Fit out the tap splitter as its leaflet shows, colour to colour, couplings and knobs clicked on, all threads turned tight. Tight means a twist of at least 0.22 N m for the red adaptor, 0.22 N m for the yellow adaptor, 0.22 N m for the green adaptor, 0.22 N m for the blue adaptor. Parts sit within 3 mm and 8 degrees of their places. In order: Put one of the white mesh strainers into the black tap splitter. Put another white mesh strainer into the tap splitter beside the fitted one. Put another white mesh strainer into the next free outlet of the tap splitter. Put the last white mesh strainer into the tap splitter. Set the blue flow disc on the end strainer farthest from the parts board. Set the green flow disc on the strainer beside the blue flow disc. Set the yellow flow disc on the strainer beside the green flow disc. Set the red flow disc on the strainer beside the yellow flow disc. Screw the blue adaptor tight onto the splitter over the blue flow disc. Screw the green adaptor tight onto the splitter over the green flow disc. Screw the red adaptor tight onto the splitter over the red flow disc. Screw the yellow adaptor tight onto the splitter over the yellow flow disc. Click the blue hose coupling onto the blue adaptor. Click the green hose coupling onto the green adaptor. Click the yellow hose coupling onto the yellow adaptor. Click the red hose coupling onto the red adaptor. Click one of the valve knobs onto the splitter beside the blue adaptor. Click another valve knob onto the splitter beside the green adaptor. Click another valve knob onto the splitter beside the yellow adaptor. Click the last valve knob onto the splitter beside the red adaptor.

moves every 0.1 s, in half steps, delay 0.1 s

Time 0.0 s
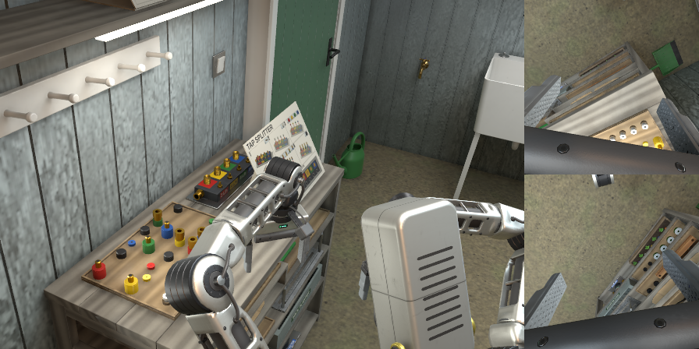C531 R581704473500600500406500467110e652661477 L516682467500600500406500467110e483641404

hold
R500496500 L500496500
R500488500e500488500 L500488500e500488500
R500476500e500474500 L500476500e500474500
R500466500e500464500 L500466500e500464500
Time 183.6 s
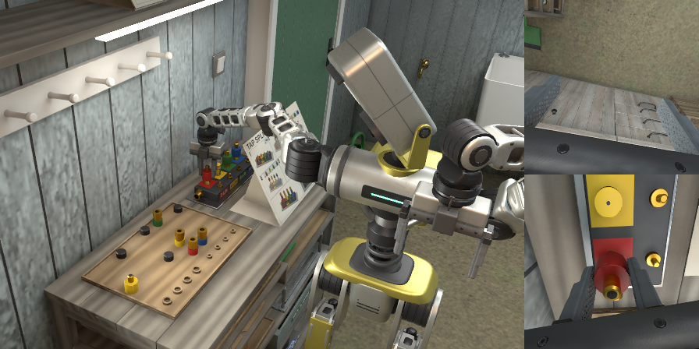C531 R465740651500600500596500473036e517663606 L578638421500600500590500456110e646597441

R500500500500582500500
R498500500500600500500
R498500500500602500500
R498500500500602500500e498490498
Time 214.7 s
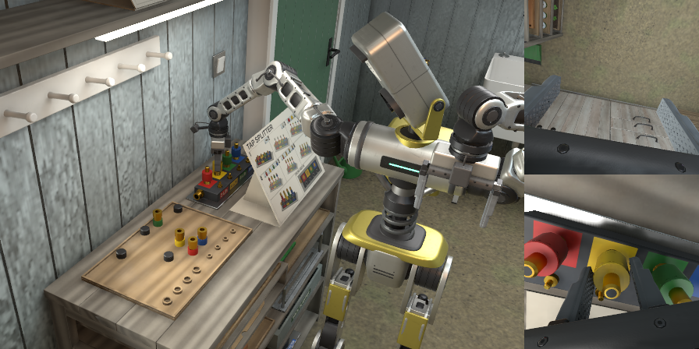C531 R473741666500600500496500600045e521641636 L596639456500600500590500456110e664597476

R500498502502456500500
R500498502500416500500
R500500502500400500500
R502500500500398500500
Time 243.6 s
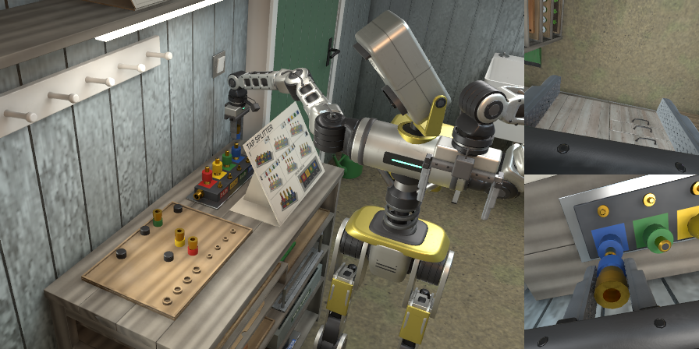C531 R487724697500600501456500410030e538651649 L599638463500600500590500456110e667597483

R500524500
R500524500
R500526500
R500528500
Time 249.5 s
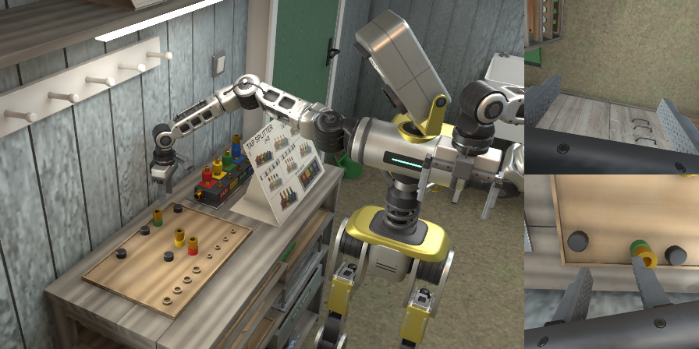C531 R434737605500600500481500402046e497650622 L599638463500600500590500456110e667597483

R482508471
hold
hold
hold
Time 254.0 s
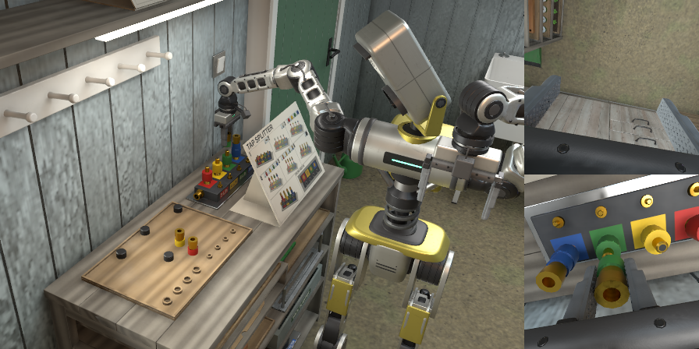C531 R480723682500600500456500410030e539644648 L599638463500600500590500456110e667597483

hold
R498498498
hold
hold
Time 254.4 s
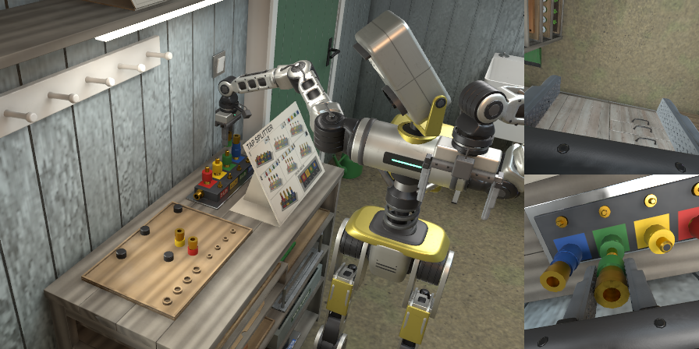C531 R480723682500600501456500410030e540644648 L599638463500600500590500456110e667597483

R498498500
hold
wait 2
R500516500
R500530500498500500500
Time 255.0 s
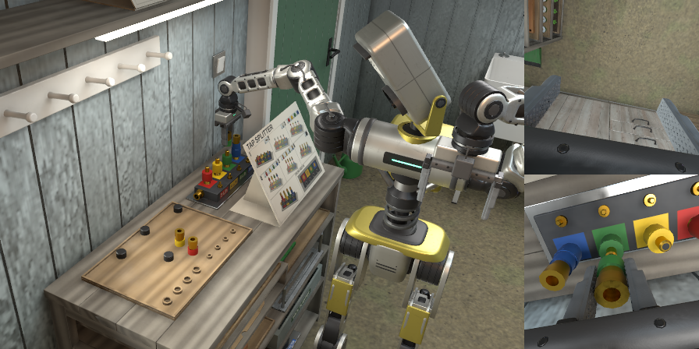C531 R480724682500600501456500410030e539644648 L599638463500600500590500456110e667597483

R500532500
R502524500
R502524500
R500526500
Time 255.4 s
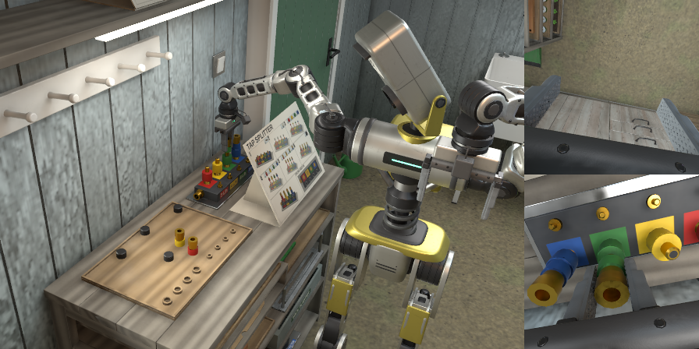C531 R480730682500600500456500410030e538648649 L599638463500600500590500456110e667597483

R500528500
R500538500
R498542500
R498548500
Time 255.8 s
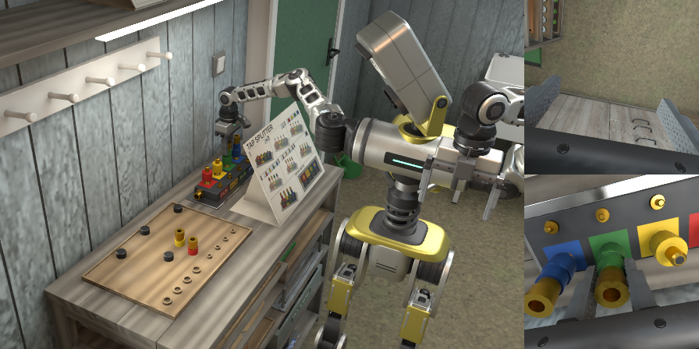C531 R480733682499600500456500410030e538651649 L599639462500600500590500456110e667597483

R498548500
hold
hold
hold
R500522500
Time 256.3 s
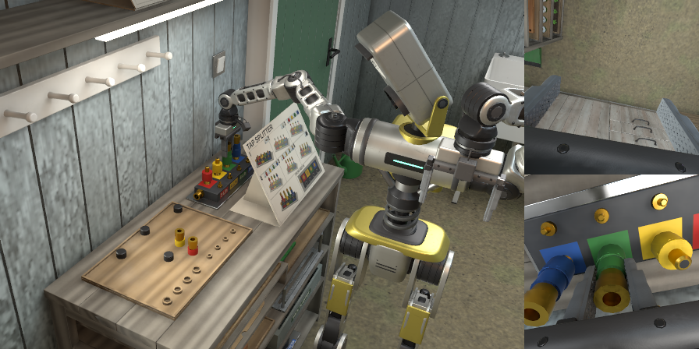C531 R480735682499600500456500410030e537653649 L599639462500600500590501456110e667597483

R500512500
R500502500
R500494500
R500492500
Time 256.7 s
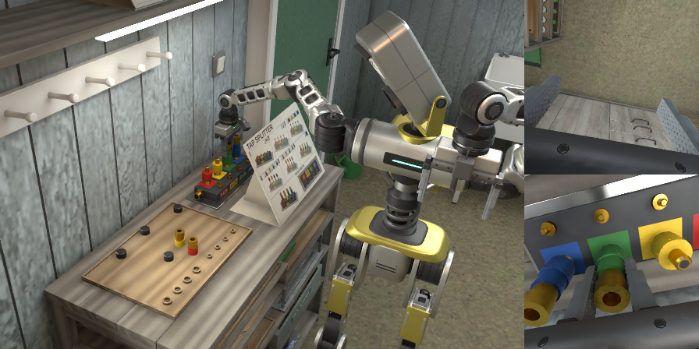C531 R480735682499600500456500410030e538652649 L599639462500600500590500456110e667597483

hold
hold
R500496500500500498512
R500498500
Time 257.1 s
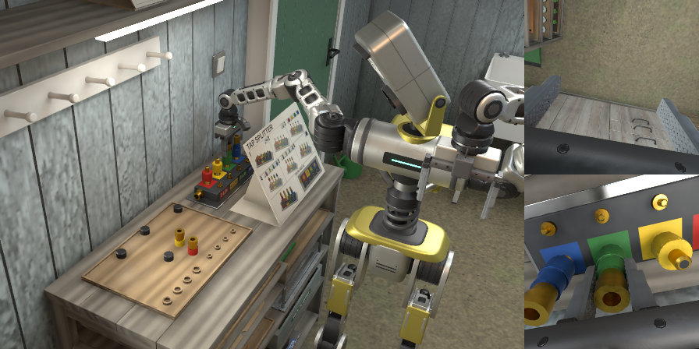C531 R480735682500600500456500410031e538652649 L599638463500600500590500456110e667597483

hold
hold
hold
hold
hold
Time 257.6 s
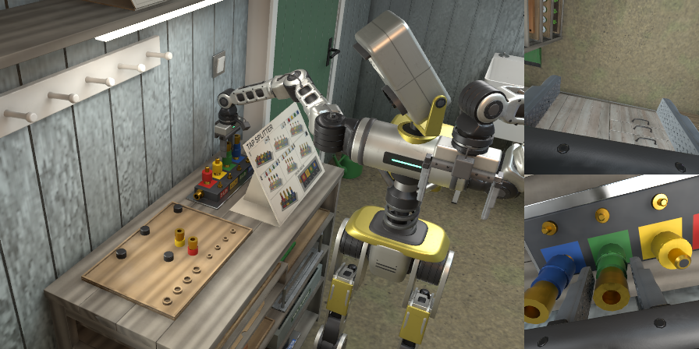C531 R480735682500600500456500410042e537652649 L599638463500600500590500456110e667597483

R500502500
R500490500
R500466500
R500440498500500500504
R499422494
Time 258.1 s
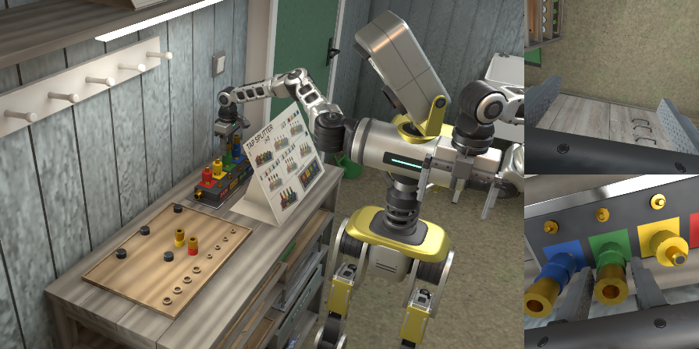C531 R480733682500600500456500410042e538650649 L599638463500600500590500456110e667597483

R489432476500498500500e507450493
R478466448e497460491
R467498424500496500500e489476492
R461516411498494500500e481484491
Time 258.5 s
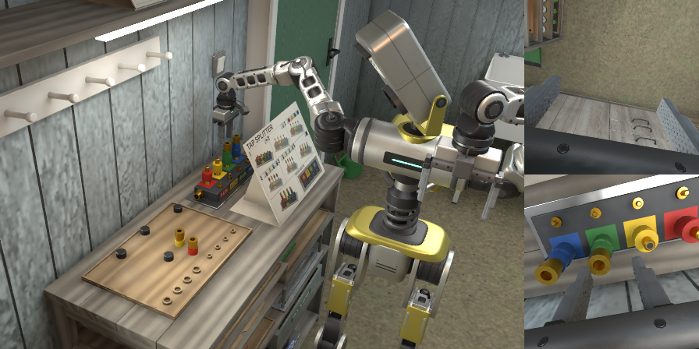C531 R478719676500600501457501410046e539640647 L599638463500600500590500456110e667597483

R460522405498492500500
R460524405500492500500
R462524403500490502500
R465524401500490502500
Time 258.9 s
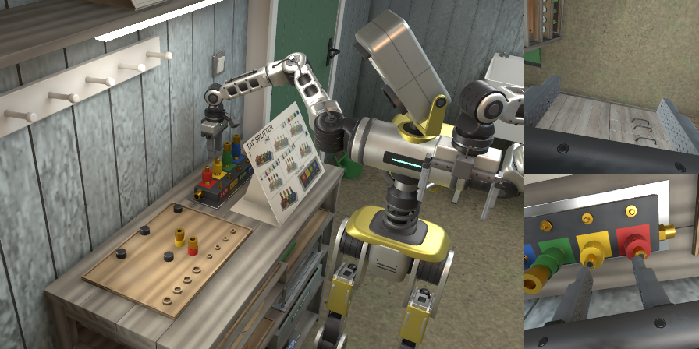C531 R470722658500600500461500408046e533637645 L599638463500600500590500456110e667597483

R470524402500490500500
R475524399498490500500
R481524398500488500500
R487524399500488500500
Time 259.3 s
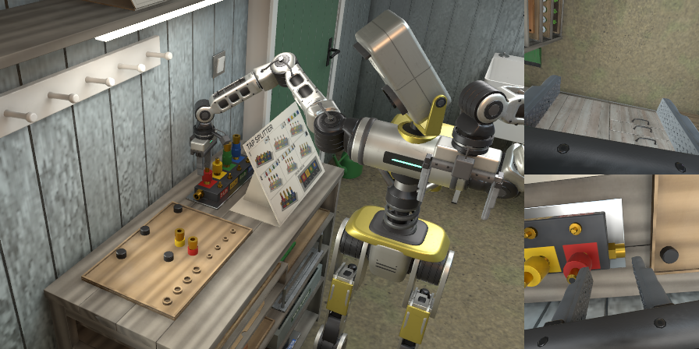C531 R463728637500600500468500405046e524637642 L599639463500600500590500456110e667597483

R489524397500490500500
R489524397498492500500
R491524398498492500500
R491524398500492500500
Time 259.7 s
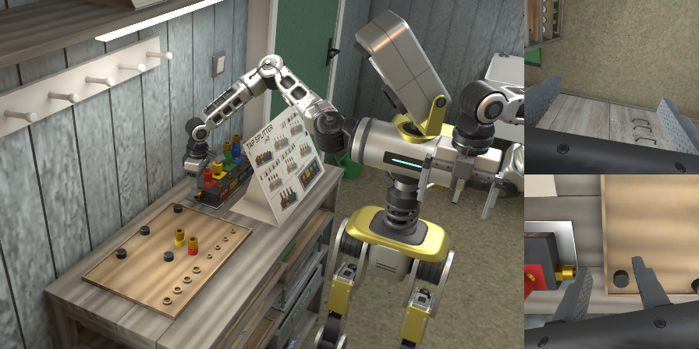C531 R460734611500600500477500403046e514638636 L599638463500600500590500456110e667597483

R492520408
R495516428
R497510455
R499504482
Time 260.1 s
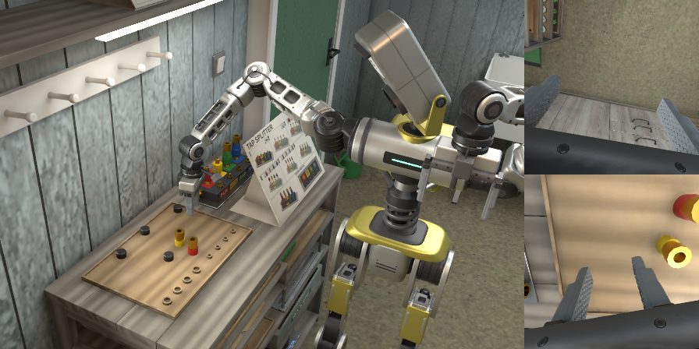C531 R458738591500600500480501402046e504641629 L599639462500600500590500456110e667597483

hold
hold
R500500500
B501500500
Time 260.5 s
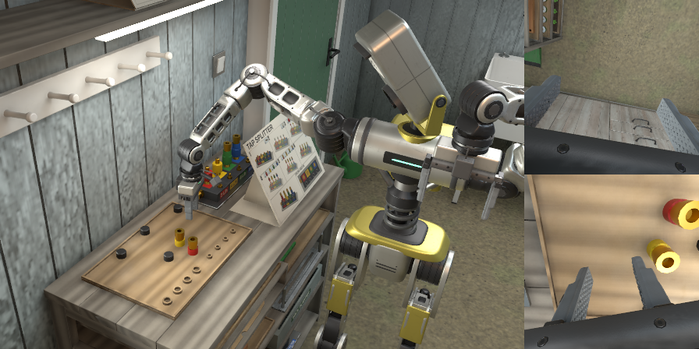C531 R458739589500600500480500402046e503642628 L599638463500600500590500456110e667597483

B510500500
B524500500
B536500500
B540500499
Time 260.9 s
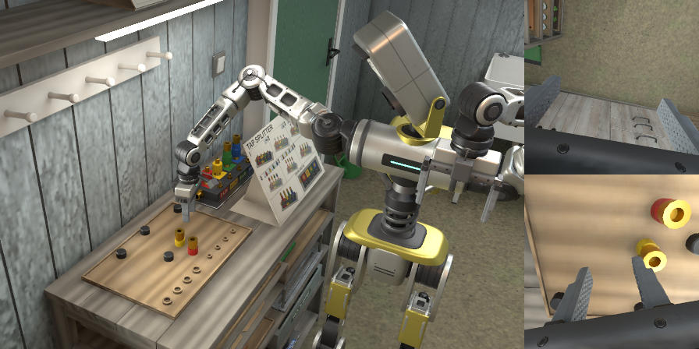C531 R456738583500600500480500402046e501642624 L596638457500600499590500456110e665597479

B532500499
B516500500
hold
hold
